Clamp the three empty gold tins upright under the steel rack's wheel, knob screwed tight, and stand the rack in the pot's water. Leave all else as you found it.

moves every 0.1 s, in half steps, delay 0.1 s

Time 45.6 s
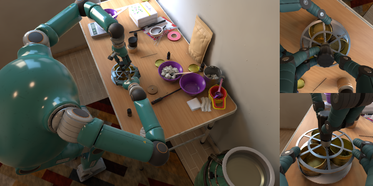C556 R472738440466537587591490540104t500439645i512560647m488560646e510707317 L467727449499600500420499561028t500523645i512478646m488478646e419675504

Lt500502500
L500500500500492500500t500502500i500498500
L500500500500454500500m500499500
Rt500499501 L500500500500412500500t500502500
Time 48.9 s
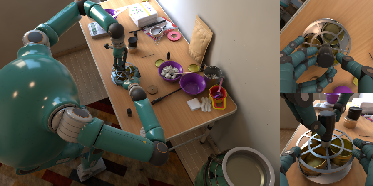C556 R472737440466537587591490540104t500439645i512560647m488560647e510707317 L468727449500600501537499593033t500526646i512476647m488476647e419674504

Lt500494500i500506500m500505500
Lt500495498i500504499m500504499
Lt500486495i500509497m500510497
L502500499500508500500t500482492i500513495m500514495
L502500499500546500500t500483493i500512495m500513495
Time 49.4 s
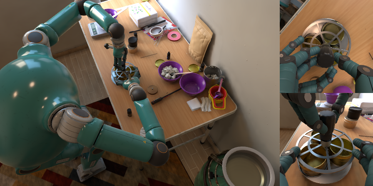C556 R472737440466537587591490540104t500439645i512560647m488560647e510707317 L468727449500600501538499593023t500520645i512480647m488480647e419674504

Rt500500501 L502498499500588500500i500512496m500513496
L501498497500606500500t500483494
L501498497498610501500t500482493i500513496m500514495
Rm500500501 L499498498498610501500e498496501
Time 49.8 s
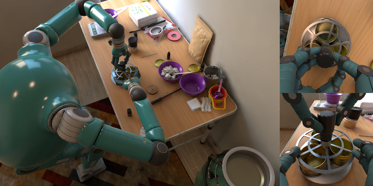C556 R472737440466537587591490540104t500439646i512560647m488560647e510707317 L468727449501600501585499552022t500520645i512481646m488480647e419675504

L499500498500610500500t500480492i500515495m500516495
L499500498500610500500t500479491m500516494
L499498498500612500500
L499500498500612500500
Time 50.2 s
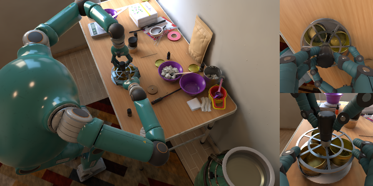C556 R472737440466537587591490540104t500439646i512560647m488560647e510707317 L468727448501600500596499472022t500520645i512481646m488480647e419675504

Rm500500499 L497500499500610500500t500480492
Rt500500499 L497498499501610502500i500514495e502494499
L498500501501610502500
L498500501498610501500
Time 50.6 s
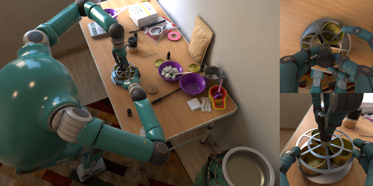C556 R472738440466536587591491540104t500439645i512560647m488560646e510707317 L468727448500600500544500410022t500520645i512481646m488480646e419675504

L498498501498610501500
L498500501500612500500t500481492m500515495
L498500501500612500500e500494500
L499498503500610500500
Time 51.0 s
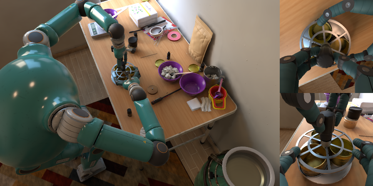C556 R472738440466537587591490540104t500439645i512560647m488560646e510707317 L468727448500600499463499407022t500520645i512481646m488480647e419675504

Rt500500501 L499500503500608500500
L499500503500610500500
Rm500500501 L499500503501610502500
L501500502501610502500
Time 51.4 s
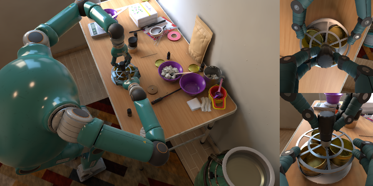C556 R472737440466536587591490540104t500439646i512560647m488560646e510707317 L467727448500600500407500464022t500520645i512481646m488480647e419676504

L501500502500610500500e500494500
L501500504500610500500
L501500504500604500500
L501500502501564502500
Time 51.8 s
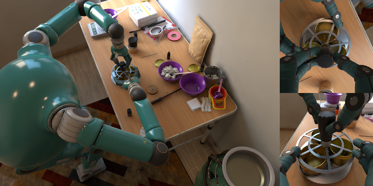C556 R472737440466537587591490540104t500439646i512560647m488560647e510707317 L467727448500600500410500544022t500520645i512481646m488480647e419675504

L501500502501524502500
hold
hold
Lt500486495i500510497m500511496
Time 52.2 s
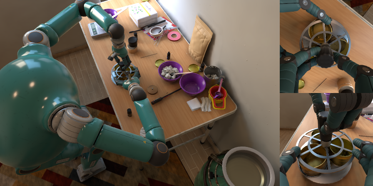C556 R472737440466537587591490540104t500439646i512560647m488560647e510707317 L467727449499600501420499560023t500520646i512480647m488479647e419675504

Lt500495499i500504499m500504499
Rm500500499 Lt500501500i500499500m500499500
Lt500502500i500498500m500498500
Lt500503500i500497500m500497500
Rt500499499 Lt500504500i500496500m500496500
Lt500505500i500495500m500496500
hold
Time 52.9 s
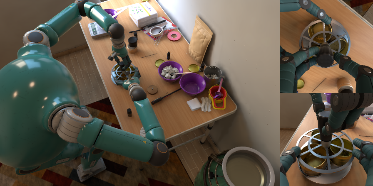C556 R472738440466537587591491540104t500439645i512560647m488560646e510707317 L467727449499600501420499560031t500524646i512476647m488476647e419675504

Rm500500501 Li500498500m500499500
hold
L502500499500492500500
L499500498499454498500
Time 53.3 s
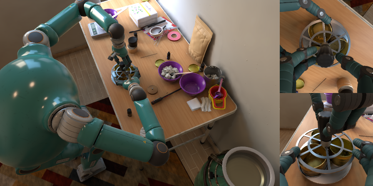C556 R472738440466537587591490540104t500439645i512560647m488560647e510707317 L467727449499600501419499559036t500527646i512474647m488474647e419675504

Rt500499501m500499500 L499500498499412498500
L500500500500394500500
Rt500500501 L502500499500390500500e500494500
L501500497500390500500
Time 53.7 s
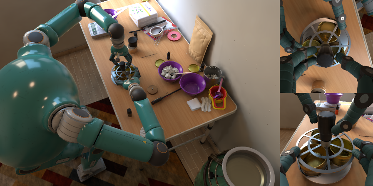C556 R472737440466537587591490540104t500439646i512560647m488560647e510707317 L467727448500600500401500489036t500527646i512474647m488474647e419675504

L500500500500390500500
L500502500500390500500
L502500499500390500500
L502500499500388500500e500494500
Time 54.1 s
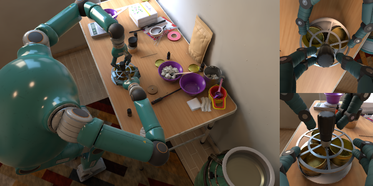C556 R472737440466537587591490540104t500439646i512560647m488560647e510707317 L468727448499600499440499420036t500527646i512474647m488474647e419676504

Rt500500499 L502500499502390499500
L503500501502390499500
L502502499499390498500
L503502501499390498500
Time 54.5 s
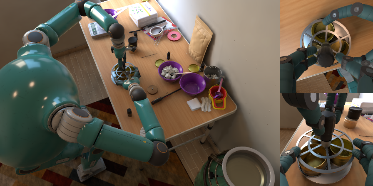C556 R472738440466537587591490540104t500439645i512560647m488560647e510707317 L468727448500600500519499402036t500527646i512474647m488474647e419675504

L503500501500390500500e502496499
L503500501500390500500
Rm500500501 L501500502500388500500
Rt500499501m500500501 L501500502500388500500
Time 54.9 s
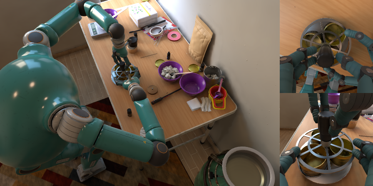C556 R472737440466537587591490540104t500439645i512560647m488560647e510707317 L468727448501600500586499448036t500527646i512474647m488474647e419675504

Rm500500501 L500500500500390500500
Rm500500499 L500500500500390500500e500494500
Rm500500499 L501502502500390500500
L501500502500390500500
